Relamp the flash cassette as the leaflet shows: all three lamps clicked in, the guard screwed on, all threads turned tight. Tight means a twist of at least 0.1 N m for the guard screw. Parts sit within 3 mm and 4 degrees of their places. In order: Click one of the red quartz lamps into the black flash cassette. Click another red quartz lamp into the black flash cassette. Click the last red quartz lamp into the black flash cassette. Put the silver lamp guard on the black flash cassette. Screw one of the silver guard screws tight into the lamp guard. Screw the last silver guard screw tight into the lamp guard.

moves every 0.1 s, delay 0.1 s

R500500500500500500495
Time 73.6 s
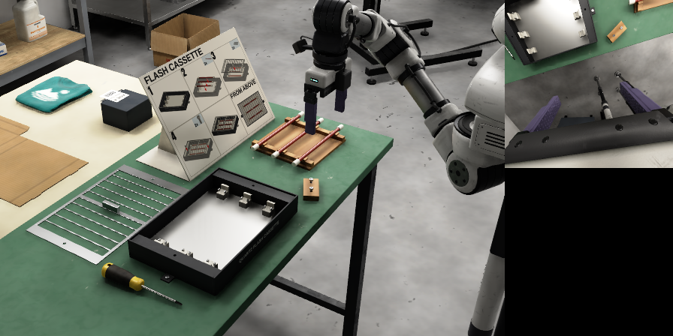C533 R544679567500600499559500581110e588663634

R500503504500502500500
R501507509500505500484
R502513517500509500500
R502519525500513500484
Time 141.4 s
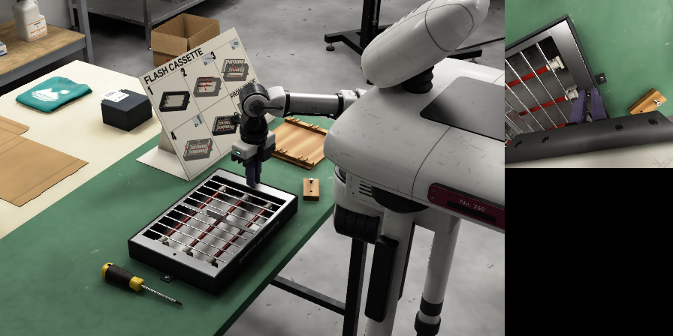C533 R506745605499600500580501559009e596698608

R500500500500554500500
R500500500500554500500
R500500500500554501500
R500500500500554501500
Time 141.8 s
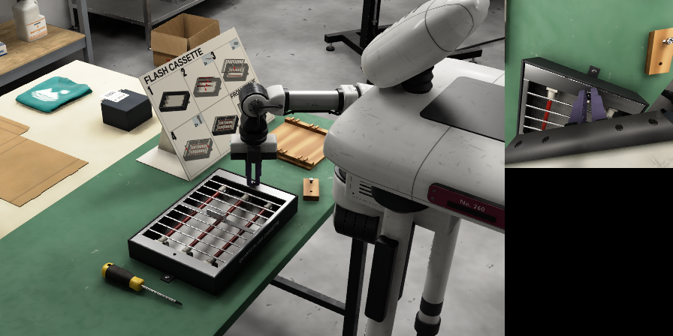C533 R506745605499600500600501493009e597694608

R500500500499554500500
R500500500499554500500
R500500500500554500500
R500500500500554500500
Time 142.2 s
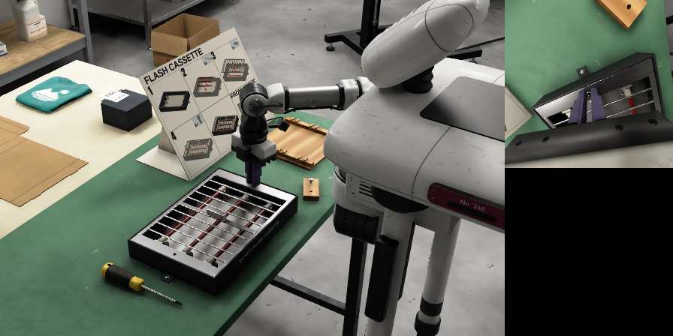C533 R506745605499600500555500416009e597685606

R500500500500554500500
R500500500500554500500
R500500500500554500500e500497499
R500500500499554500500
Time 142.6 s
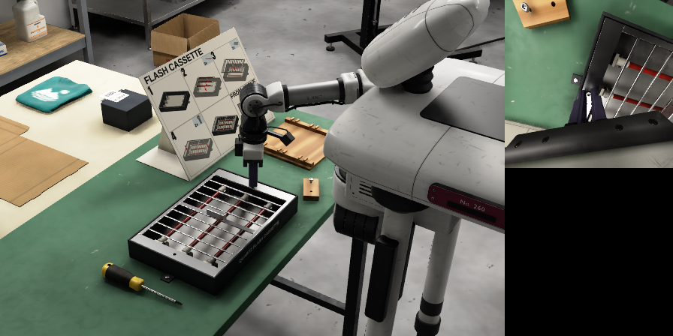C533 R506745605499600500477500403009e597680604

R500500500499554501500e500499499
R500500500500555500500e500502501
R500500500500554500500
R500500500500554500500e500501500
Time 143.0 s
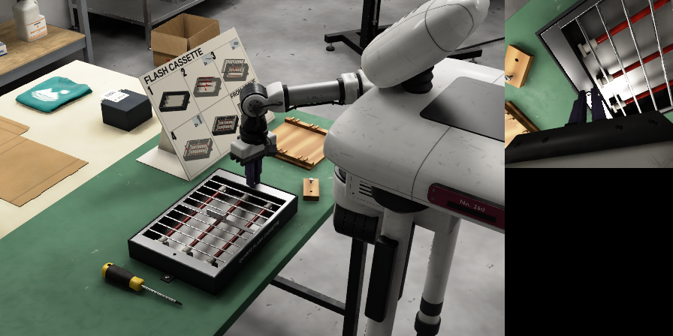C533 R506745605499600500413499450009e597679603

R500500500500554500500e499503501
R500500500499554500500e501503501
R500500500499554500500e500502501
R499500500500554500500
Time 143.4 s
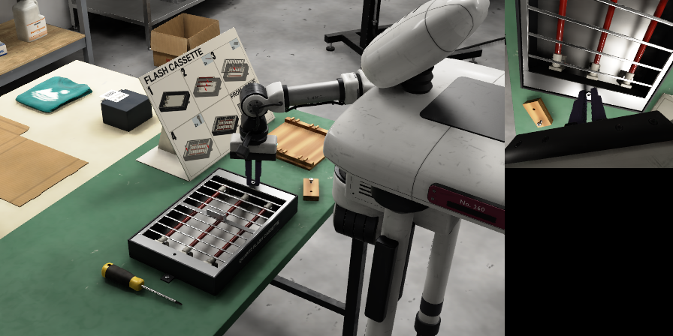C533 R506745605499600500402499519009e597680604

R499500500500554500500e501496499
R499500500500554501500e501503501
R500500500500551501510
R499500500500532500509
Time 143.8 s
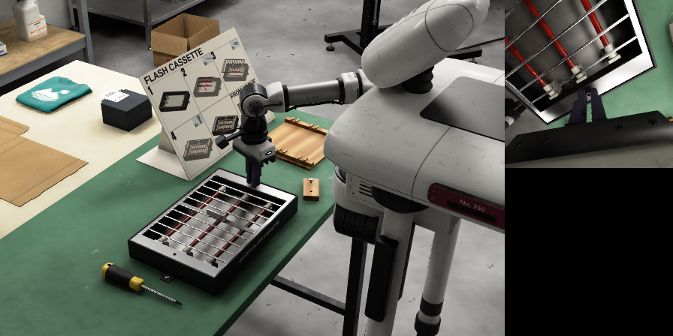C533 R506745605499600500453499588009e597678603

R499500500500511500500
hold
R500500500
hold
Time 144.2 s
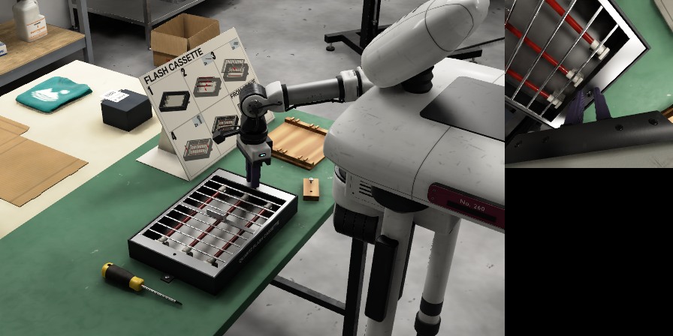C533 R506745605499600500462499593018e596677603

R500500500500496500500
R500500500500478500500
R500500500500458500500e502519506
R500500500500448500500
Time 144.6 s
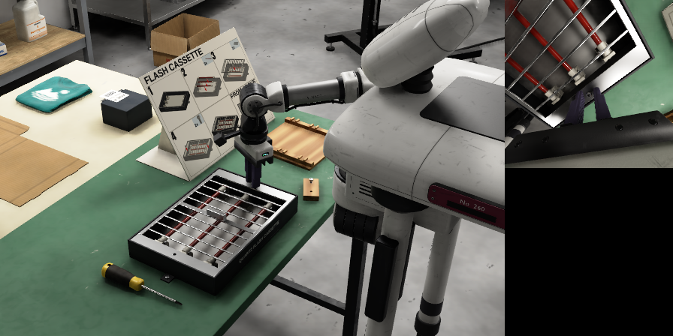C533 R506745605499600500435499576018e597681604

R500500500500446500500
R500500500501446500500
R500500500501446500500
R500500500501446499500
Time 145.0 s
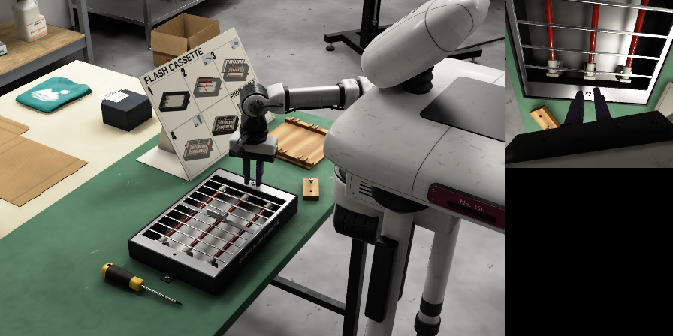C533 R506745605499600500400499504018e597688606

R500500500500446499500
R500500500500446500500
R500500500500446500500
R500500500501445500500e500515503
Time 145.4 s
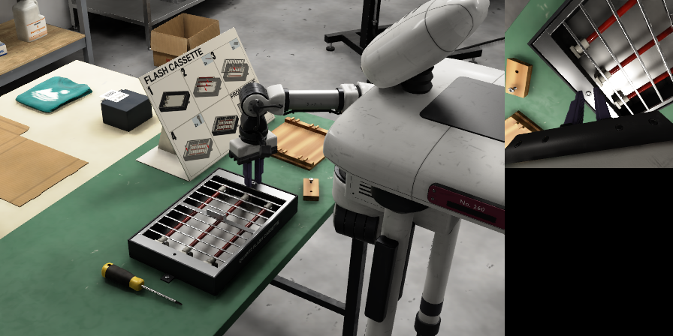C533 R506745605499600500428499431018e597694608

R500500500501445500500
R500500500500446500500
R500500500500446500500
R500500500501446500500e500501500
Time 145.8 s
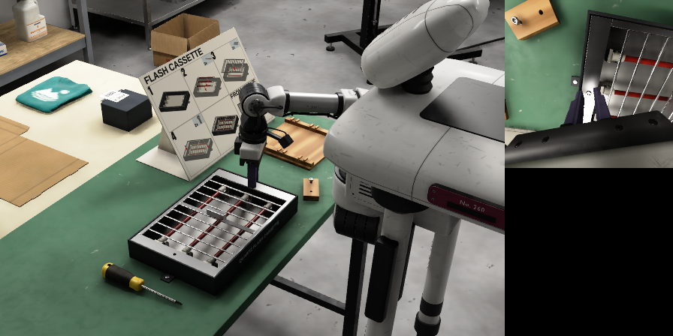C533 R506745605499600500502500400018e596700609

R500500500501446500500e501494499
R501500500500446499500
R500500500500446499500
R500501500500446500500e500502500
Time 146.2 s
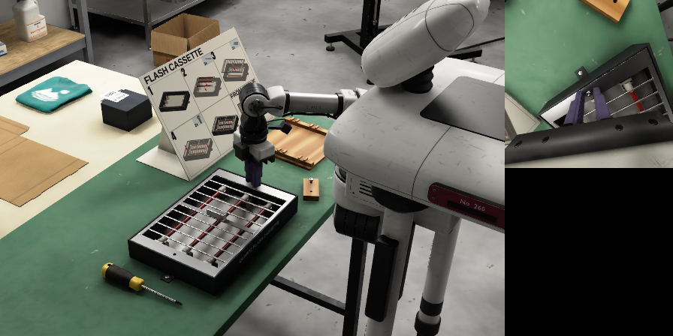C533 R506745605499600500574500433018e596700609

R500500500500446500500e503492498
R500499500501446500500
R500500500501446500500
R500501500500446500500e499506501
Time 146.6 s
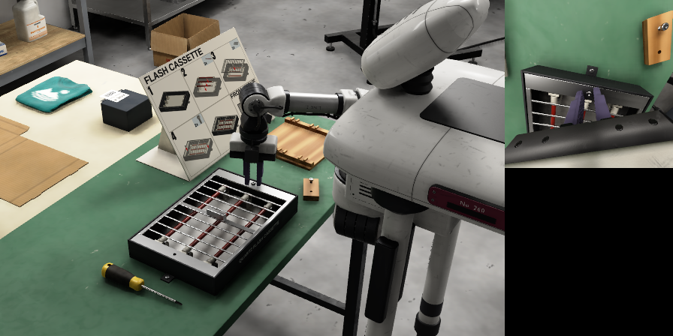C533 R506745605499600500600501507018e596700609

R500500500500446500500e500494499
R500499500500446500500
R500500500501446499500
R500501501501446499500
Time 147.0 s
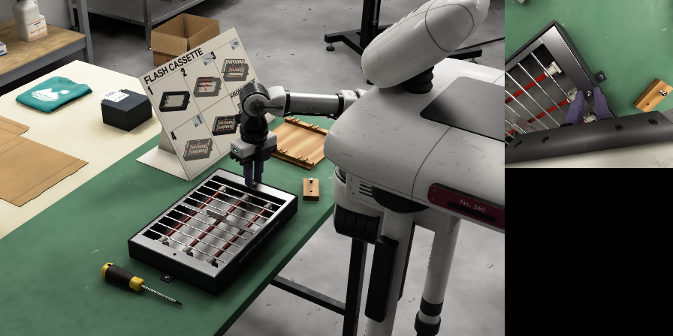C533 R506745605499600500563500577018e596701609

R500500500500450500500
R500500500500469500500
R500500500500488500500
hold
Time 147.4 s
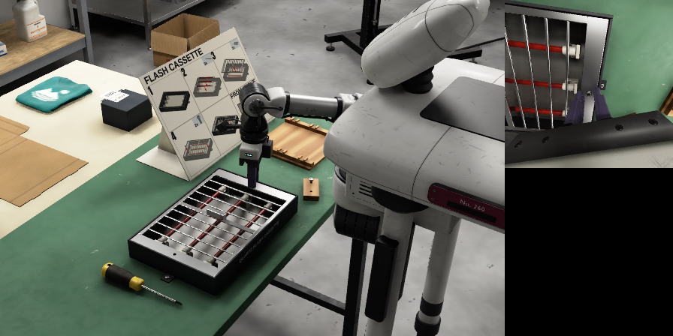C533 R506745605499600500520500598018e595704609

hold
hold
R500500500500501500482
hold
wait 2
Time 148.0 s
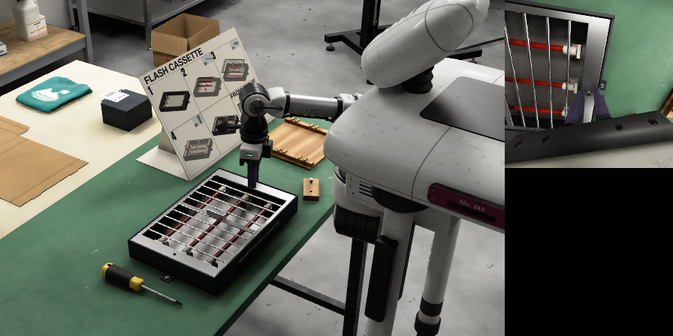C533 R506745605499600500520500598010e595704609

R500500500500503500500
R500500500500522500500
R500500500500543500500
R500500500500552500500
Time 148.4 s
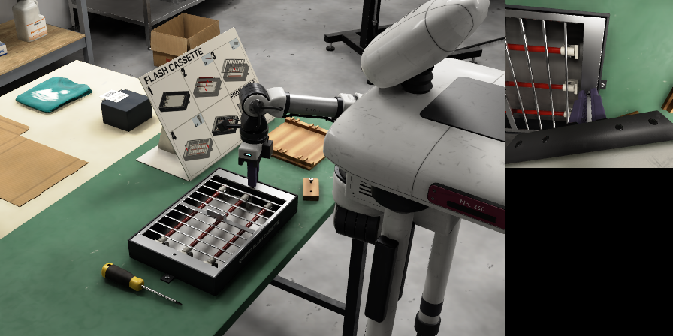C533 R506745605499600500542500591009e596702609

R500500500500554500500
R500500500500554500500
R500500500499554500500
R500500500499554501500
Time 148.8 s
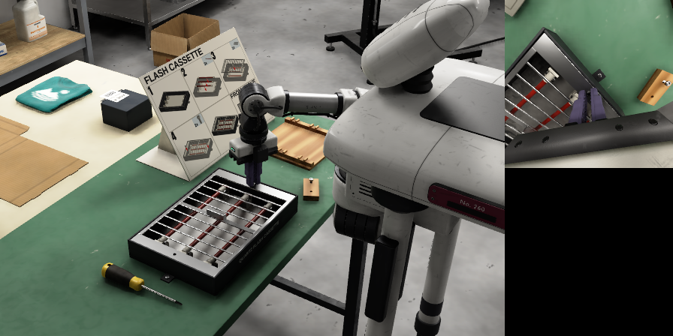C533 R506745605499600500594500533009e596696608

R500500500500554501500
R500500500500554500500
R500500500500554500500
R500500500500554500500
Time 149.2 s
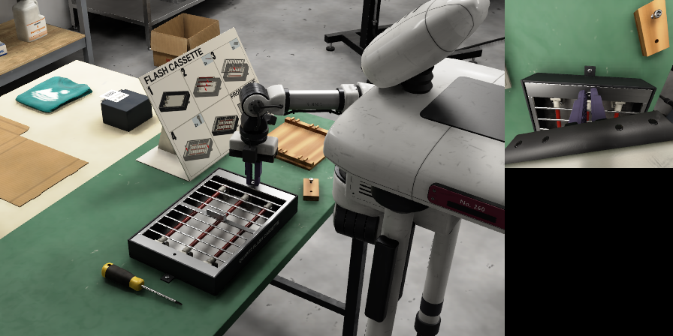C533 R506745605499600500589501454009e597690607

R500500500499554500500
R499500500499554500500
R499500500500554500500
R500500500500554500500
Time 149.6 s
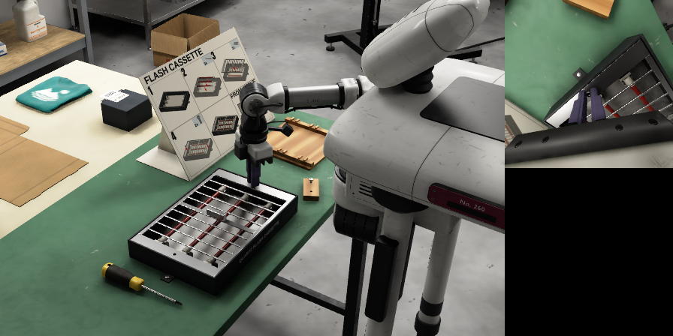C533 R506745605499600499527500404009e597683605

R500500500500554501500
R500500500500555500500e501495498
R500500500500554500500e499497499
R500500500500554500500e498502501
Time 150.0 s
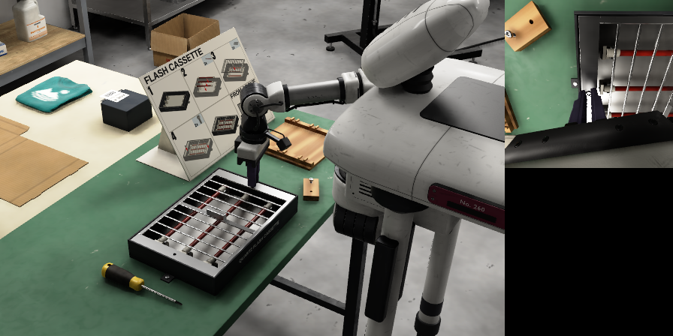C533 R506745605499600500448499414009e597679603

R500500500500554500500e500503501
R500500500499554500500e500500500
R500500500499554500500e500503501
R500500500500554500500
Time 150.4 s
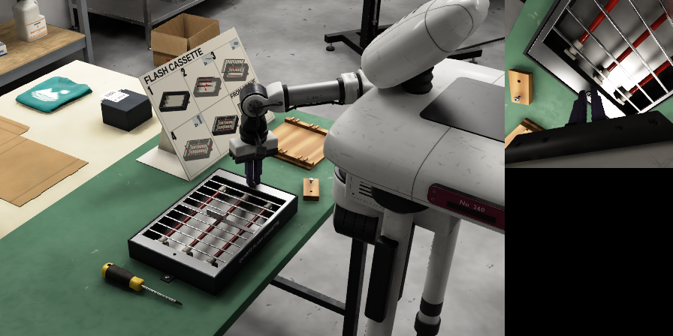C533 R506745605499600500402499478009e597680604

R500500500500554500500e500500500
R500500500500554500500e500504502
R499500500499554500500
R499500500499554501500
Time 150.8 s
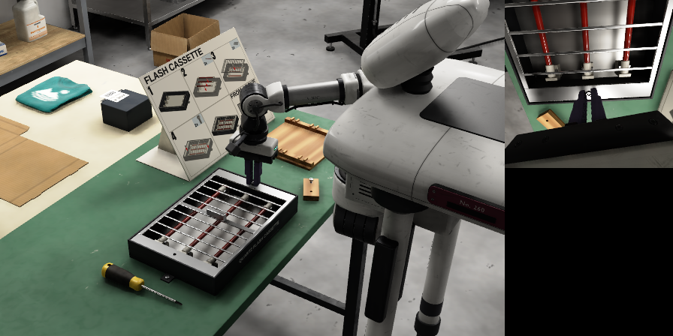C533 R506745605499600500417499556009e597679603

R499500500500551500510e499484494
R499500500500532500509
R499500500500511500500
hold
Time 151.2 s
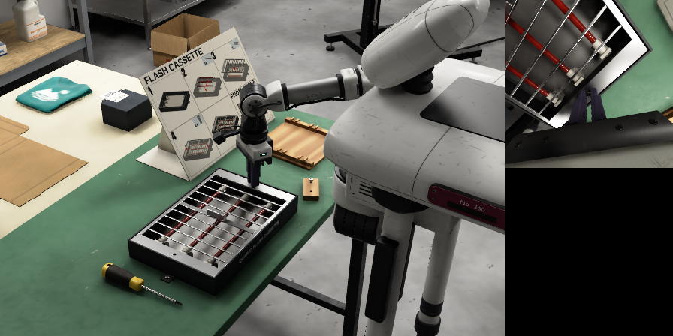C533 R506745605499600500462500593013e596674602

R500500500500496500500
R501500500500478500500
R501500500500459500500
R500500500500450500500
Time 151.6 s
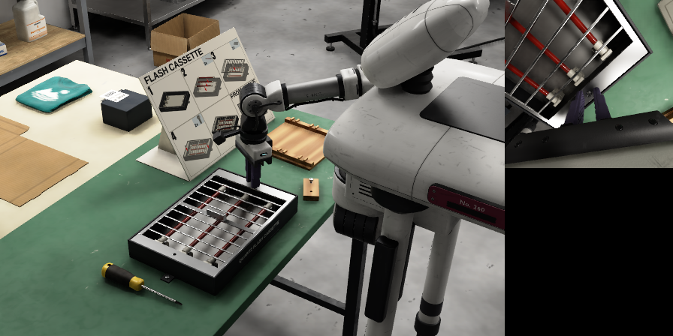C533 R506745605499600500443500582018e597678603

R500500500501448500500
R500500500501448500500
R500501500500448500500
R500501500500448500500
